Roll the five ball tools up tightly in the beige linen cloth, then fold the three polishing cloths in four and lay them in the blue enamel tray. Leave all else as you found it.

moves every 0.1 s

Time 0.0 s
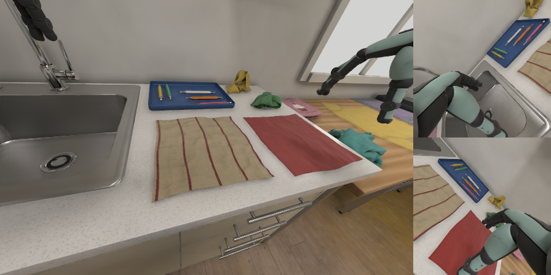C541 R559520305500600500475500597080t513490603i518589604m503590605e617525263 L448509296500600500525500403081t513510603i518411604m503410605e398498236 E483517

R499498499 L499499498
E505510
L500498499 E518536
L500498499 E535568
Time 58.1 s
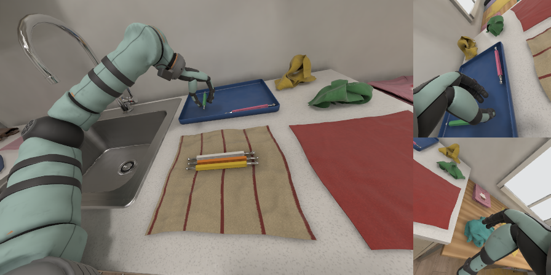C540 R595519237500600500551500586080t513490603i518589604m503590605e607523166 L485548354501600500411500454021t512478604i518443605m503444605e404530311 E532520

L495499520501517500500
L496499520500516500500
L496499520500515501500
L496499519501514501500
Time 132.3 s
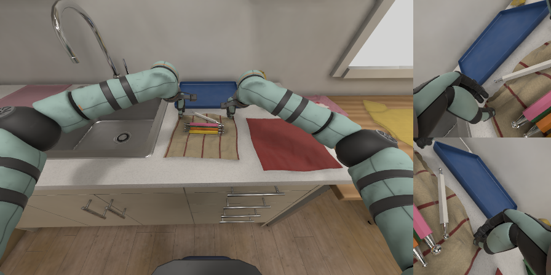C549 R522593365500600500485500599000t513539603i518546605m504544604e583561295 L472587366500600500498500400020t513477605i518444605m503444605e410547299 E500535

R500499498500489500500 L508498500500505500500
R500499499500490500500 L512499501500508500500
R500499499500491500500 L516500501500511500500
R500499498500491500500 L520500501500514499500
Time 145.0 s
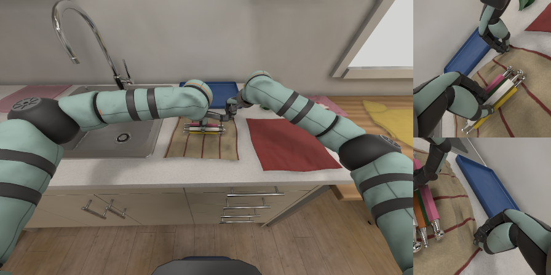C548 R522593365500600500463500593000t513539603i518546605m503543604e585563294 L494590346500600500495500400009t513472605i518450606m503450606e420545302 E500535

L499501499
L499501499
L500501499
L500501499
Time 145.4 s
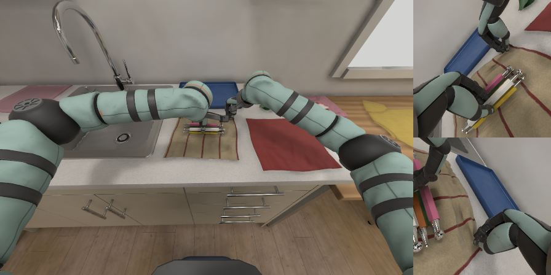C548 R522593365500600500463500593000t513539603i518546605m503543604e585563294 L494591347500600500495500400009t513472605i518450606m503450606e420545302 E500535

Lt500495499i500503499m500501499
Lt499500500i500500501m500499500
Lt500501500i500499500
Lt500501500i500498500m500498501
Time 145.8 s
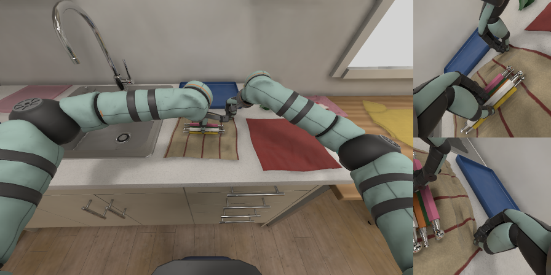C548 R522593365500600500463500593000t513539603i518546605m503543604e585564294 L494591347500600500495500400011t513474605i518450606m503450605e420545302 E500535

Lt500502499i500497499m500497500
Lt500503500i500497500m500496501
Lt500503500i500497500m500494501
Lm500494501
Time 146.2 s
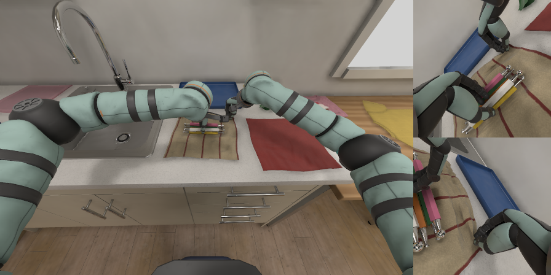C548 R522593365500600500463500593000t513539603i518546605m503543604e585564294 L494591347500600500495500400017t513476605i518446606m503447605e420545302 E500535

hold
Lm500496501
hold
hold
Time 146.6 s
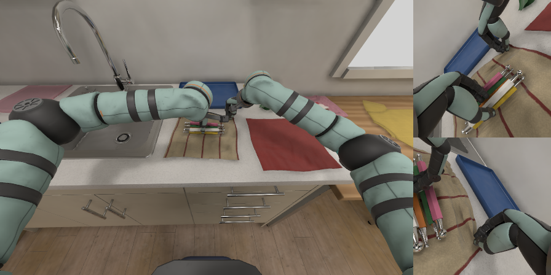C548 R522593365500600500463500593000t513539603i518546605m503543604e585563294 L494591347500600500495500400020t513477605i518446606m503444606e420545302 E500535

hold
L499499499
L499497499m500499500
L500495499m500501500
L500492498
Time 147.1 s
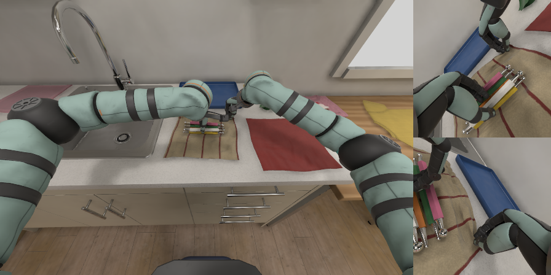C548 R522593365500600500463500593000t513539603i518546605m503543604e585563294 L494590346500600500495500400020t513477605i518446606m503443606e420545302 E500535

L499489498t500499500m500502500
L499488499
L499489500m500501500
L498491501t500501500i500498500m500499500
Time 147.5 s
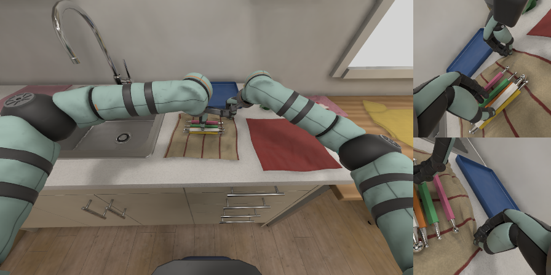C548 R522593365500600500463500593000t513539603i518546605m503543604e585563294 L493586346500600499495499400019t513476605i518446606m503445606e420542302 E500535

L494494504t500502500
L490496507t500501500
L484497511t500504500i500496500m500496500
L479498515t500501499i500499499m500499499
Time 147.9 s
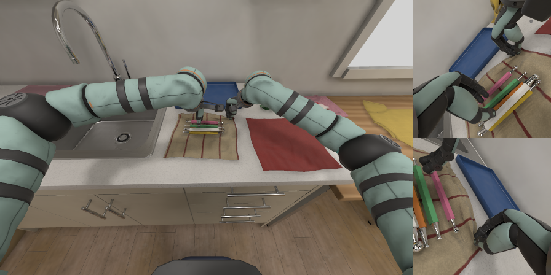C548 R522593365500600500463500593000t513539603i518546605m503543604e585563294 L489584350500600499495499400023t513478605i518443606m503443606e417542301 E500535

L476498517500501500500t500505499i500495499m500495499
L475498518t500501500i500499500m500499500
L476498518t500506500i500494500m500494500
L479498516501501500500t500503500i500497500m500497500
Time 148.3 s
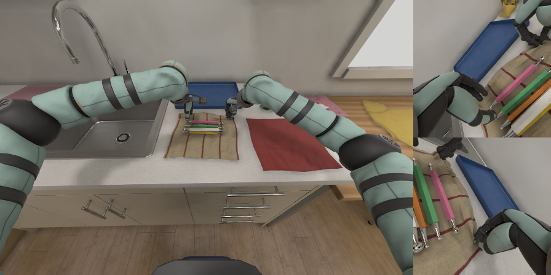C548 R522593365500600500463500593000t513539603i518546605m503543604e585563294 L479584359500600499494499400030t513482604i518439605m503439605e411544299 E500535

L484498511t500507500i500493500m500493500
L489498506
L495498503
hold
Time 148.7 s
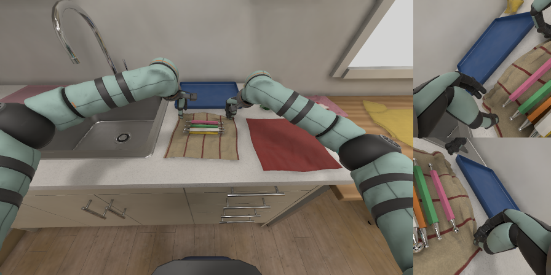C548 R522593365500600500463500593000t513539603i518546605m503543604e585563294 L474584363500600500493500400042t512488604i518433605m503433605e409545298 E500535

hold
hold
hold
L499501502t500499500i499501500m500501500
L498503507t500498500i499503500m500503500
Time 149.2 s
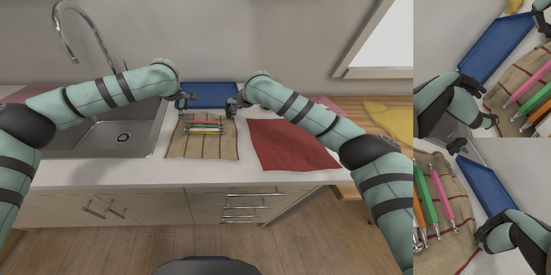C548 R522593365500600500463500593000t513539603i518546605m503543604e585563294 L474584363500600500493500400043t512488604i518432605m503433605e409545298 E500535

L497505512t501495500m500501500
L496507515t500498500i500502500m500502500
L497509513t500496500i500502500
L498508509t500491498i500506499m500504499
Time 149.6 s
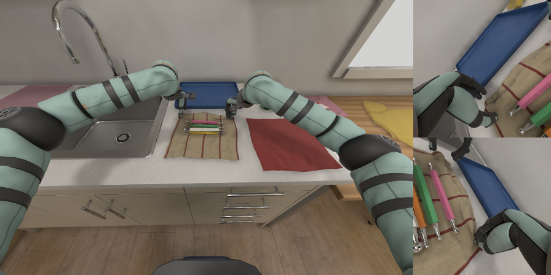C548 R522593365500600500463500593000t513539603i518546605m503543604e585563294 L472588369500600499493499400038t513485604i517435605m503435605e412548299 E500535

L499507503t500498500i500502500m500501500
L500506500t500503500i500499500
L500506499t500505501
L500505498
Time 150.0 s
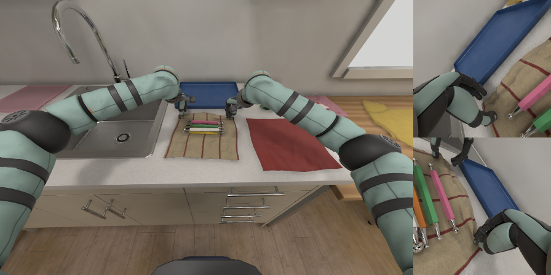C548 R522593365500600500463500593000t513539603i518546605m503543604e585563294 L472591371500600500493500400034t513483604i517437605m503436605e412550300 E500535

L500505498
L499504499
L499503499
L500501499
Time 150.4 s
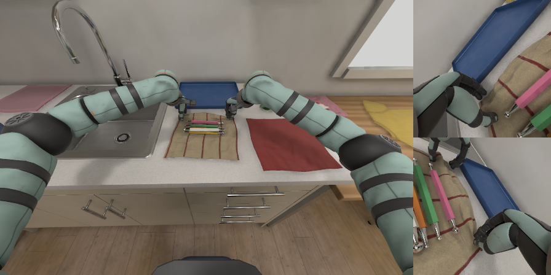C548 R522593365500600500463500593000t513539603i518546605m503543604e585563294 L472594371500600500493500400036t513485605i517436605m503436605e412552300 E500535

L500500499
L500500498
hold
L500500499
hold
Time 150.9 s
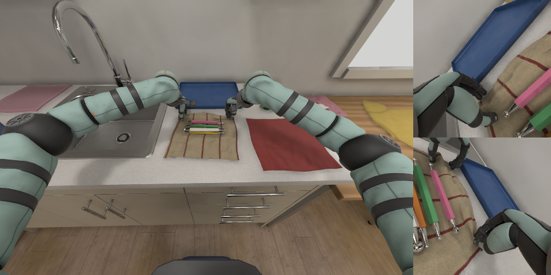C548 R522593365500600500463500593000t513539603i518546605m503543604e585563294 L472595371500600500493500400036t512485605i517436605m503436605e412552300 E500535

hold
L500500498t500498500i500502500m500502500
Lt501492499i500504500
L500500497t502481496i500511498m500506499
Lt503471490i500517495m500509497
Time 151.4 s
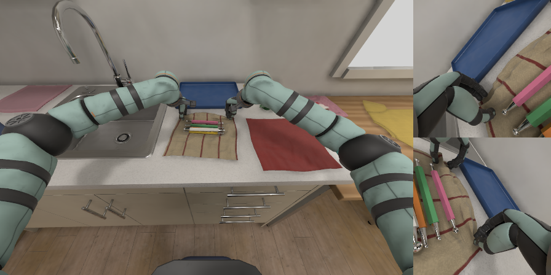C548 R522593365500600500463500593000t513539603i518546605m503543604e585563294 L472595371500600500493500400018t514473603i517444604m503440604e412552300 E500535

Lt503472489i500518494m501511497
L499499497i500513496m501510498
Lt501489495
L500498497t501489495i499512496m500505499
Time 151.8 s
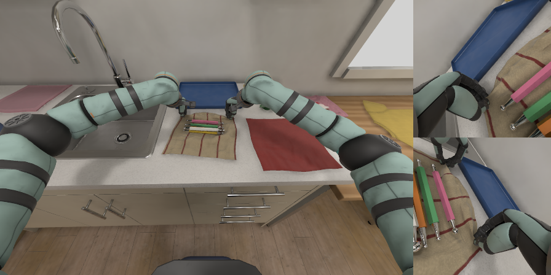C548 R522593365500600500463500593000t513539603i518546605m503543604e585563294 L472595370500600500493500400000t514460599i518451603m504450602e411552299 E500535

Lt501490496i499511496
L500499498t501489495i499512496m500505499
L500499497t501489495
L500499497t502487494i498514495m500505499
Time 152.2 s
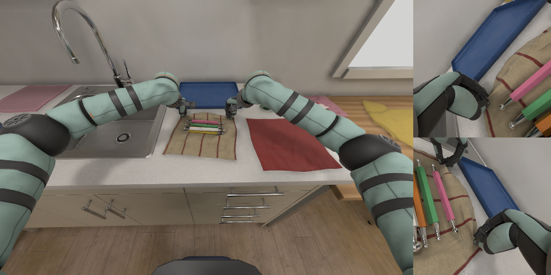C548 R522593365500600500463500593000t513539603i518546605m503543604e585563294 L472595369500600500493500400000t514460599i518451604m504452603e411552299 E500535

Lt502484492i498516493m500506498
L500499498i499517493m500507498
L500499497t503483491
Li500518492m500507497
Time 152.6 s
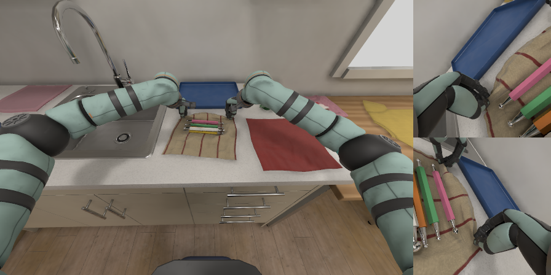C548 R522593365500600500463500593000t513539603i518546605m503543604e585563294 L472595369500600500493500400000t514459600i521452604m504453604e411552299 E500535

Lt502482490
Li497517492m500507497
Li502519492
Lt505482490
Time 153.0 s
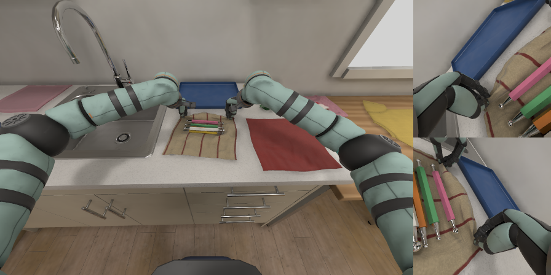C548 R522593365500600500463500593000t513539603i518546605m503543604e585563294 L472595369500600500493500400000t513458600i520453604m503453604e411552299 E500535

Lt503482490m501508496
Lt504482490
Li497518491
L499500499
Lm501509496
Lt503482490
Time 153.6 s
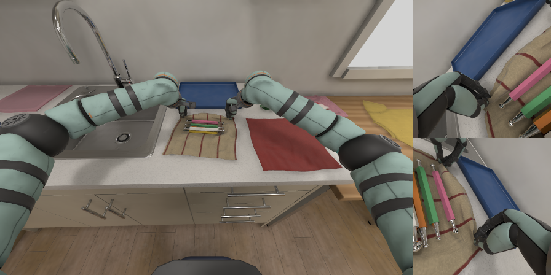C548 R522593365500600500463500593000t513539603i518546605m503543604e585563294 L472595369500600500493500400000t513458600i520453605m504453605e411552299 E500535

hold
hold
Lt503481489
Lm500510495
hold
Li496519491
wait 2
Li498520490
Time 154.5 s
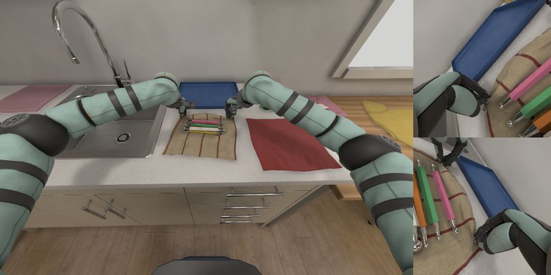C548 R522593365500600500463500593000t513539603i518546605m503543604e585563294 L472595369500600500493500400000t511457600i518453605m502453604e411552299 E500535

Lt505481489
hold
R500498499500502499500 L500499498
R500496498500503499500 L499497498
R499495498500504500500 L499494497
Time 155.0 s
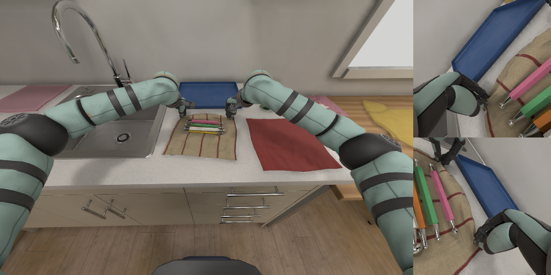C548 R522593365500600500466500594000t513539603i518546605m503543604e585563294 L472594368500600500493500400000t511457600i518452605m502453604e410552299 E500535

R500494497500505500500 L500491496
R500494496500506500500 L500491496
R500494496500506500500 L499492496
R500494496500506500500 L499493496
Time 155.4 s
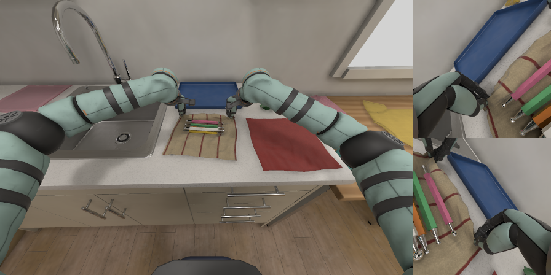C548 R522591364500600500474500596000t513539603i518546605m503543604e585561294 L472591367500600500493500400000t511457600i518452605m502453604e410550299 E500535

R499494495500506500500 L500493495
R499494495500506500500 L500493495
R500494494500505500500 L499493495
R500495494500505500500 L500494494
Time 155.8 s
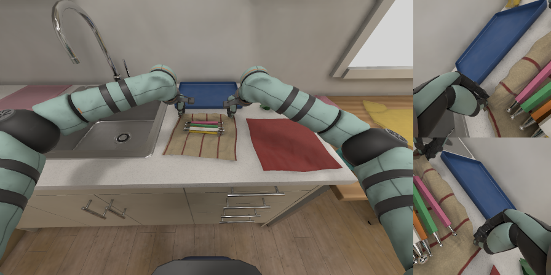C548 R522589362500600500483500599000t513539603i518546605m503543604e585560295 L471589365500600500493500400000t511457600i518452605m502453604e409549298 E500535

R500495494500505500500 L500494494
R499495494500505500500 L499495494
R499495494500505500500 L499495494
R500495494500504500500 L500495494
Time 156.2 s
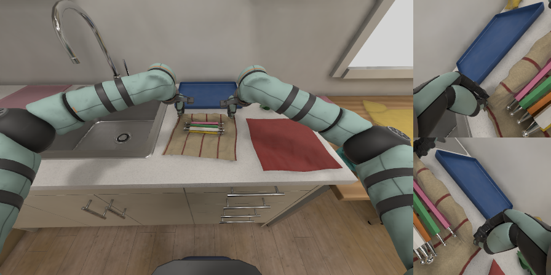C548 R522587360500600500491500600000t513539603i518546605m503543604e585558295 L471587363500600500493500400000t511457600i518452605m502453604e407547298 E500535

R500495493500504500500 L500495493
R500495493500504500500 L500496493e498495499
R500496493500504500500 L499496493
R500496493500503499500 L499496493
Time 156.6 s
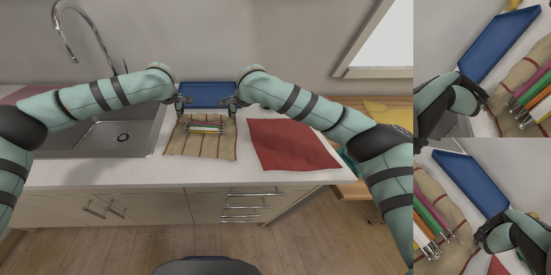C548 R522586357500600500496500600000t513539603i518546605m503543604e585557295 L471586361500600500493500400000t511457600i518452605m502453604e406545297 E500535

R499496493500503500500 L500496493
R499497493500503500500 L499497494
R500497493500503500500 L499497494
R500497493500503500500 L500498493
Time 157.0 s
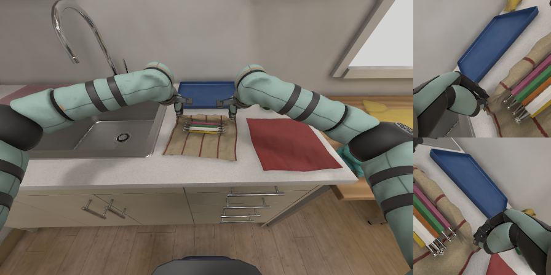C548 R522585354500600500501500600000t513539603i518546605m503543604e586555295 L471585358500600500493500400000t511457600i518452605m502453604e405544296 E500535

R499498492500502500500 L500498492
R499498492500502500500 L499498492
R500498492500502500500 L499498492
R500498492499502500500 L500498492
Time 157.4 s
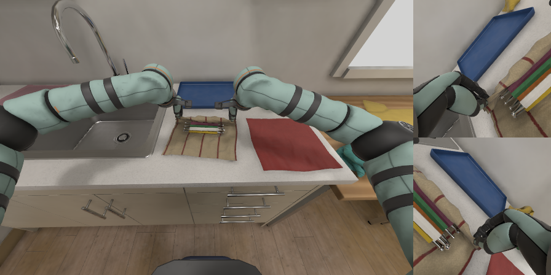C548 R521585352500600500504500600000t513539603i518546605m503543604e586554294 L470585356500600500493500400000t511457600i518452605m502453604e403544295 E500535

R500498492 L500498493
R499498494500501500500 L500498494
R499498496 L500498496
hold
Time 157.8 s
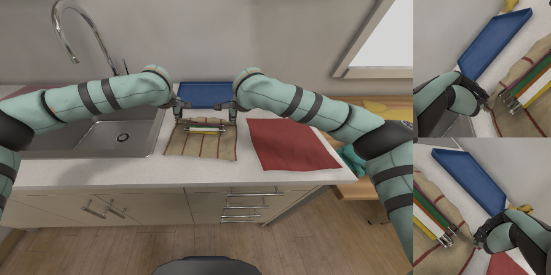C548 R521585350500600500506500600000t513539603i518546605m503543604e587554294 L470585354500600500493500400000t511457600i518452605m502453604e402543295 E500535

hold
R501499499500501500500 L500498498
R501499498
R501498497500501500500 L499498497500501500500
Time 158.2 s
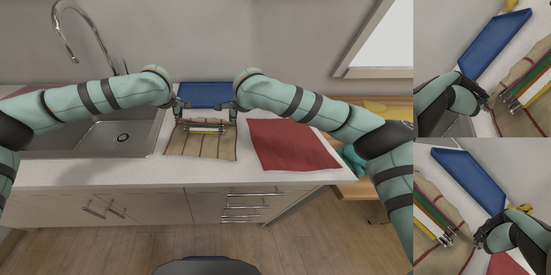C548 R521585349500600500507500600000t513539603i518546605m503543604e587554294 L470585353500600500493500400000t511457600i518452605m502453604e402543295 E500535

R501498496500502500500 L498498496500502500500
R501498495 L497498495500502500500
R501498494501501500500 L497498495
R501498493500502500500 L497498495500501500500
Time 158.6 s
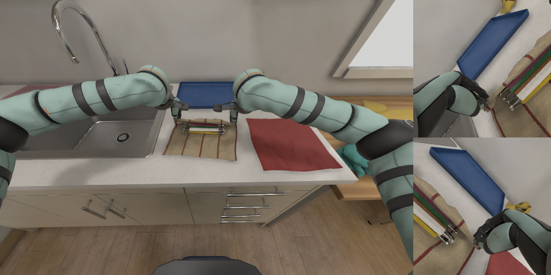C548 R521585348500600500508500600000t513539603i518546605m503543604e588553294 L469585352500600500491500400000t511457600i518452605m502453604e400543294 E500535

R501498493 L498499494
R501499493500500499500 L498500494
R501500492 L498500493
R501500490 L498500491
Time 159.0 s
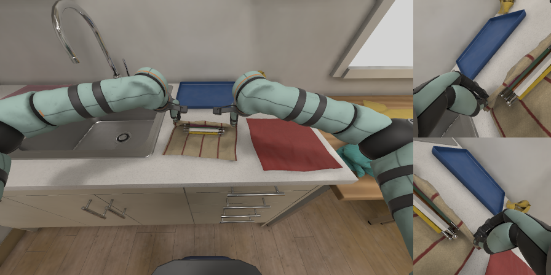C548 R521585345500600500509500600000t513539603i518546605m503543604e588552294 L469585350500600500490500401000t511457600i518452606m502453604e399543293 E500535

R501500490 L497500490
R501500490 L497501491
R501501491 L498501492
R501501492 L498501493
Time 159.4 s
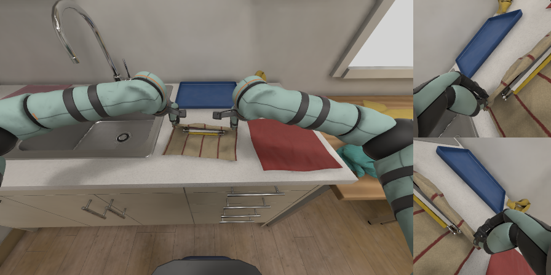C548 R521586341500600500509500600000t513539603i518546605m503543604e589552293 L468586346500600500490500401000t511457600i518452606m502453604e397543292 E500535

R501500494 L498500494
R501499496 L498499496
R501499497
hold
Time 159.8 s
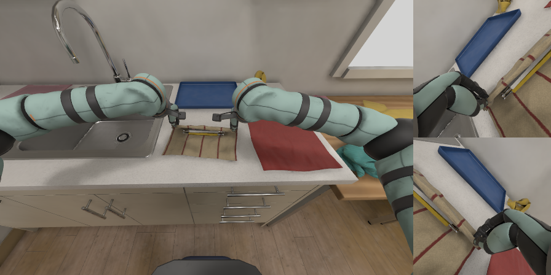C548 R521586340500600500509500600000t513539603i518546605m503543604e590552293 L468586345500600500490500401000t511457600i518452606m502453604e396543292 E500535

L499499499
hold
hold
R501499498 L499499498
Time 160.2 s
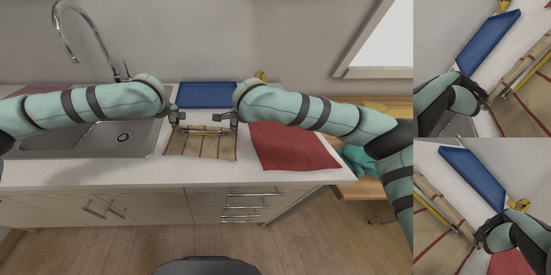C548 R521586340500600500509500600000t513539603i518546605m503543604e590552293 L468586344500600500490500401000t511457600i518452606m502453604e396543292 E500535

R501500497 L499500496
R501501495 L499501495
R501501494 L499501494
R500501494 L499501494
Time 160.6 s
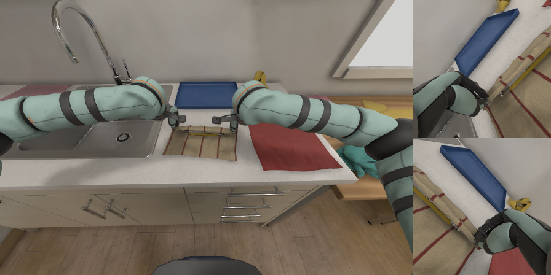C548 R521587338500600500509500600000t513539603i518546605m503543604e590552293 L468587343500600500490500401000t511457600i518452606m502453604e396543291 E500535

R500502494 L499501494
R500502495 L499502494
R501502495 L499502495
R501502495 L499502495
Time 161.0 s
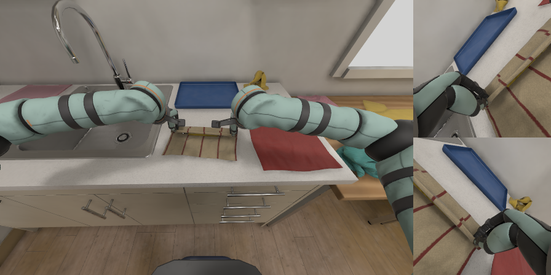C548 R520589336500600500509500600000t513539603i518546605m503543604e590552293 L468589340500600500490500401000t511457600i518452606m502453604e395544291 E500535

R500502495 L499502495
R500502495 L499502495
R500502496 L499502495m502511495
R501502497 L499502496
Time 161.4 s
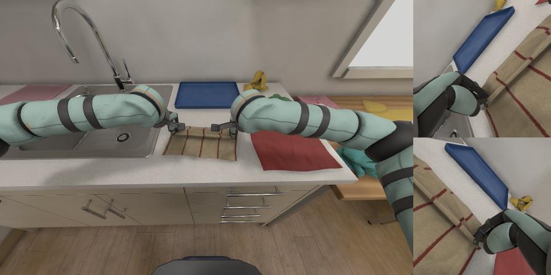C548 R520590335500600500509500600000t513539603i518546605m503543604e590553293 L468590339500600500490500401000t511457600i517452606m501453604e394544291 E500535

R501501497
Li499522489
hold
hold
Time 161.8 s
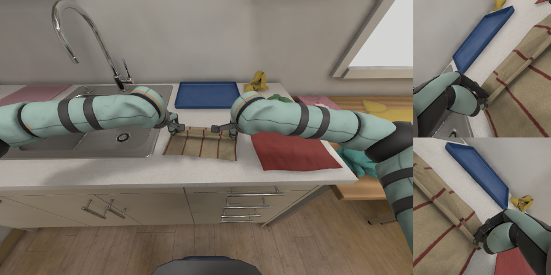C548 R520590334500600500509500600000t513539603i518546605m503543604e590553293 L468590339500600500490500401000t511457600i518452606m501454605e394544290 E500535

R501500499 L499500499
R501502499 L499502499
R501503499 L500504499
R501504499 L500504499
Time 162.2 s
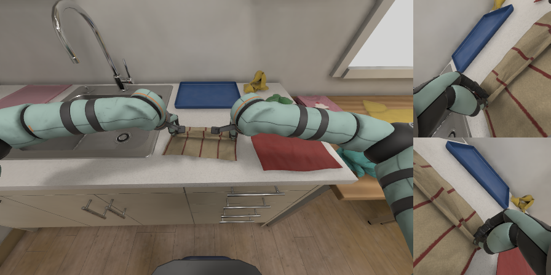C548 R520592334500600500509500600000t513539603i518546605m503543604e590554293 L468592338500600500490500401000t511457600i518452606m501454605e394545291 E500535

R501504500 L500503500
R501503501 L500503501
R501502501 L500502502
R501501501 L500501502
